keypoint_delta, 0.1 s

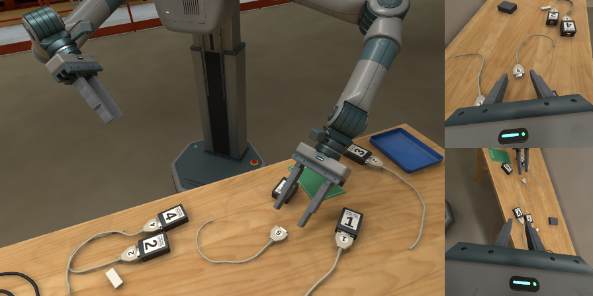R -301 384 587, 52 74 -43, -15 -41 -90, 36. L 125 590 423, -53 70 -47, -66 0 75, 62. Camera 645, -5 65 75, 100 7 0

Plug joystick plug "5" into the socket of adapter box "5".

R500500500 L483522485501500500501500500
